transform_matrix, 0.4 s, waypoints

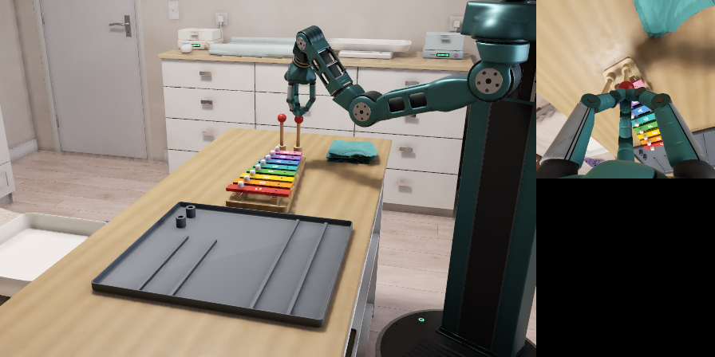R 150 -570 955, 0 -3 -100, 48 88 -3, 0, tips 0 -7 153, 6 3 151, -7 4 152. Base. Camera 1391 572 1366, -65 -67 -35, -72 70 0
matrix: -0.879 0.477 0.004 0.150 0.477 0.878 -0.031 -0.570 -0.018 -0.026 -1.000 0.955; gripper: 0.000; thumb: 0.000 -0.007 0.153; index: 0.006 0.003 0.151; middle: -0.007 0.004 0.152
base: 0.000 0.000 0.000

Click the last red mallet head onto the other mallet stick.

matrix: -0.879 0.477 -0.002 0.150 0.477 0.879 0.001 -0.571 0.002 0.000 -1.000 0.949; thumb: 0.000 0.000 0.149; index: -0.001 -0.001 0.148; middle: 0.003 -0.002 0.148
